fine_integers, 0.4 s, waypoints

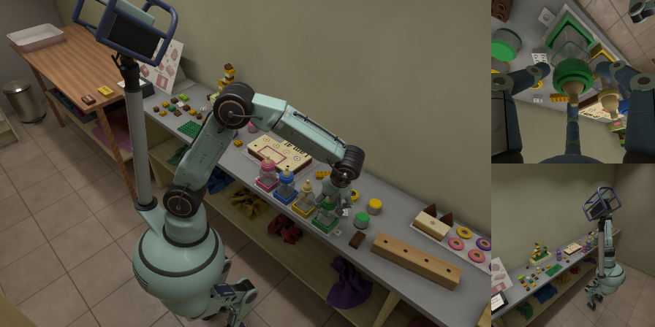R 335 -305 137, 16 25 -95, -28 94 20, 67, tips 0 -41 146, 36 20 146, -36 20 146. Base. Camera -340 -722 1001, 46 59 -67, 76 -65 -5
33505,-30454,13686,-3818,29001,3456,6658,0,-4125,14628,3611,1992,14606,-3615,2016,14603,0,0,0

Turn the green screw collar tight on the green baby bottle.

33569,-30369,13515,-5073,29426,2597,6691,0,-4113,14633,3630,2018,14606,-3636,2041,14596,-4,-31,1
